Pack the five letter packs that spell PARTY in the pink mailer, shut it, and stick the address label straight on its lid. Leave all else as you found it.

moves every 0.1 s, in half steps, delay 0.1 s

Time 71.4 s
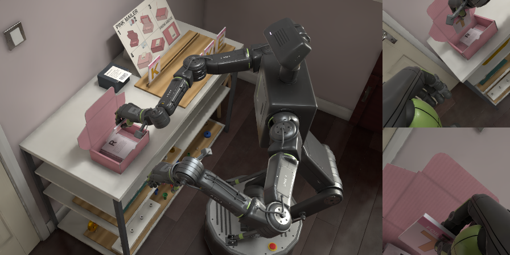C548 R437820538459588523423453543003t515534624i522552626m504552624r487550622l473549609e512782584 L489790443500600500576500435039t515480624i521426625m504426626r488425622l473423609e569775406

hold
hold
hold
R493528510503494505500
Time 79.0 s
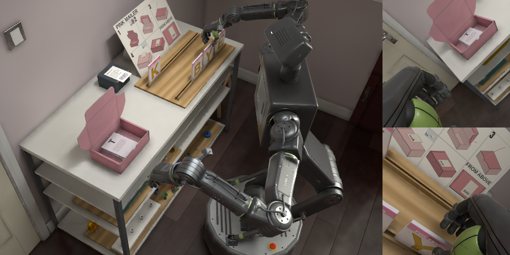C548 R532830688500600500413500549027t515526625i521568625m504567625r488568622l472570609e625761663 L489790444500600500576500435039t515480624i521426625m504426626r488425622l473423609e569775406

R497520495t500505500i500496500m500495500r500495500l500495500
R500508500t500504500i500496500m500495500r500495500l500495500
R500502500t500504500i500496500m500495500r500495500l500495500
R500502500t500505500i500496500m500495500r500495500l500495500
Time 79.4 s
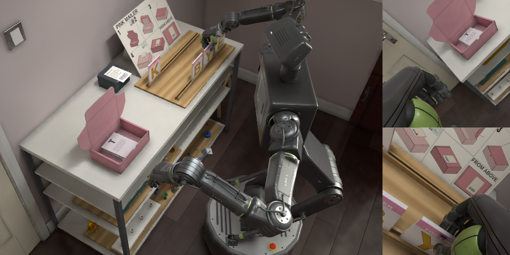C548 R532835687500600500413500549016t515531625i521563625m504561625r488562622l472563609e624762664 L489790444500600500576500435039t515480624i521426625m504426626r488425622l473423609e569775406

Rt500505500i500496500m500495500r500494500l500495500
R500500500501500498500t500505500i500496500m500495500r500494500l500495500
R498500499t500505500i500495500m500495500r500494500l500495500
Rt499500500i500495500m500499500r500495500l500495500
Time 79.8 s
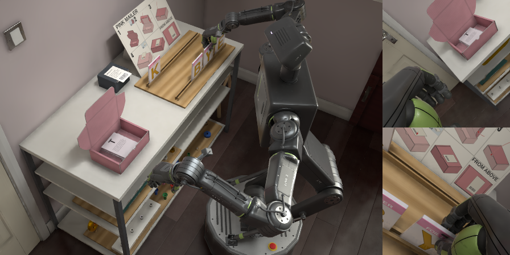C548 R532835687500600500413500549007t516536625i521559625m504556625r487556622l472558609e624762664 L489790444500600500576500435039t515480624i521426625m504426626r488425622l473423609e569775406

Ri500495500r500500499
R500498500i500495500m500501499
Rt500506498i500499499m500498499r500498499l500497500
R500478500t501511497i500498498m500497499r500499500
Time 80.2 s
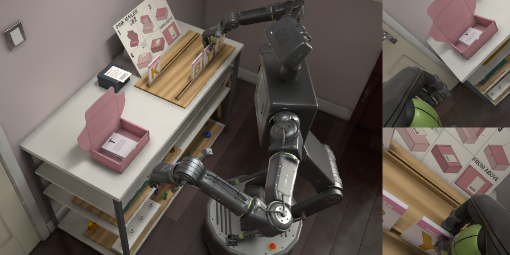C548 R532835687500600500413500549005t515534625i521554626m504555625r487554621l472553609e624762664 L489790444500600500576500435039t515480624i521426625m504426626r488425622l473423609e569775406

R496442499t501515496i499496498m500496499
R480418496t501515495i499495498r501498499e502500499
R454414494t501514496
R434426482t501512496i500492497m501496498
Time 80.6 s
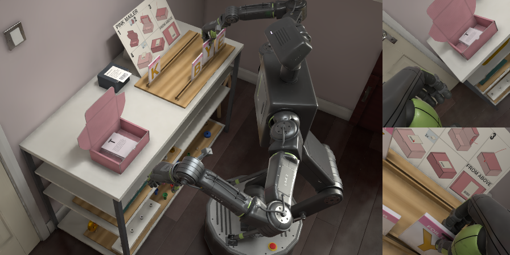C548 R529822687500600500413500549002t515538625i521556626m504554625r488553621l472551609e623761664 L489790443500600500576500435039t515480624i521426625m504426626r488425622l473423609e569775406

R426440463
R430458441t500512496
R438476422
R445488412500498500500
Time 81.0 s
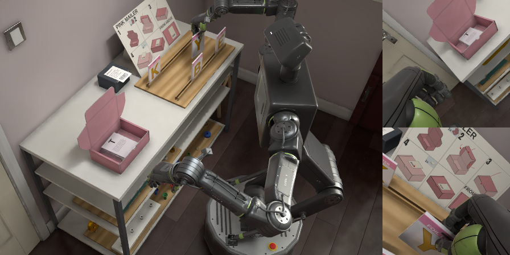C548 R514811677500600500413500549002t516537625i521556625m504554625r488553621l472551609e610763669 L489790444500600500576500435039t515480624i521426625m504426626r488425622l473423609e569775406

R449492407
R449492407
R449492407
R453494408502498501500
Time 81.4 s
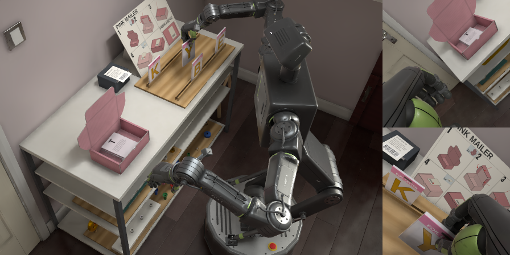C548 R502810656500600500413500549002t516537625i521556625m504554625r488553621l472551609e593768672 L489790443500600500576500435039t515480624i521426625m504426626r488425622l473423609e569775406

R456496405501496502500
R461496402501494504500
R465498402501492504500e412516488
R470498401501492504500
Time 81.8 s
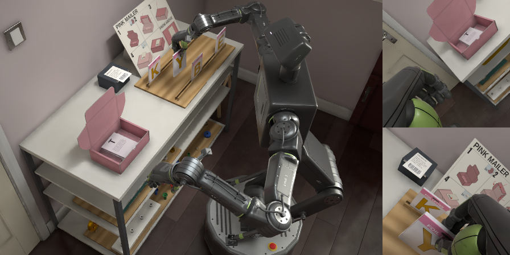C548 R493809635498600501411498546002t516538625i521556625m504554625r488553621l472551609e573773670 L489790443500600500576500435039t515480624i521426625m504426626r488425622l473423609e569775406

R476498401502490507500
R482502396501488509500
R486504395503486511500
R490504397503484511500
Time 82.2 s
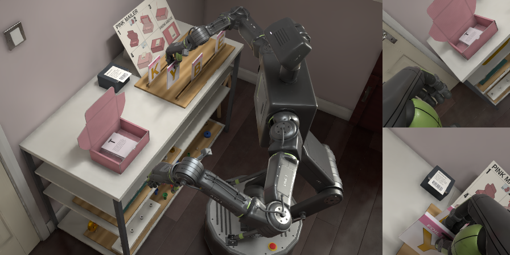C548 R488809616494600501408494540002t516538625i521556625m504554625r488553621l472551609e560776666 L489790443500600500576500435039t515480624i521426625m504426626r488425622l473423609e569775406

R494504398503484511500e426514456
R494504396503484511500e423510449
R494504398501484511500
R494506396501484511500
